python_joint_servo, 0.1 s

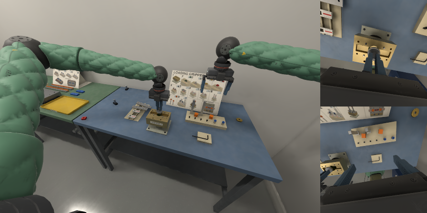R joints 103 43 -89 108 -78 97 -114, 725 -145 271, 0 0 -100, 0 -100 0, 110. L joints 114 44 -113 119 102 -76 66, 664 146 153, 0 0 -100, -8 -100 0, 9. Torso joints 620. Base. Camera 149 20 546, 79 19 -58, 23 -97 0
right.servo_j([1.805, 0.748, -1.546, 1.888, -1.357, 1.689, -1.987])
right.gripper.move(0.110)
left.servo_j([1.993, 0.765, -1.979, 2.080, 1.775, -1.333, 1.152])
left.gripper.move(0.009)
torso.move(0.620)
base.move(0.000, 0.000, 0.000)

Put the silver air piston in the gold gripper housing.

left.servo_j([1.987, 0.767, -1.982, 2.084, 1.767, -1.329, 1.155])
left.gripper.move(0.000)
